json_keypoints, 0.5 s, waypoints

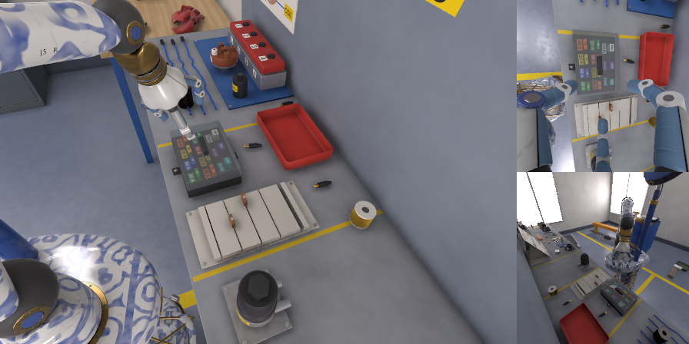R 316 338 240, 24 30 -92, 94 -30 14, 81, tips 0 -49 146, 42 24 147, -42 24 147. Camera 384 -188 677, 13 62 -77, 99 -14 5
{"arm": {"points": [287.7, 301.2, 350.6, 268.3, 352.7, 232.5, 363.9, 322.5, 247.1], "thumb": [0.0, -49.0, 146.3], "index": [42.1, 24.0, 146.8], "middle": [-42.0, 24.3, 146.8]}}

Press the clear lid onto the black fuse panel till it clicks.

{"arm": {"points": [288.5, 300.9, 351.9, 268.7, 352.2, 233.7, 364.8, 321.8, 248.3], "thumb": [0.0, -48.7, 146.2], "index": [42.5, 24.0, 146.9], "middle": [-42.7, 24.6, 146.9]}}
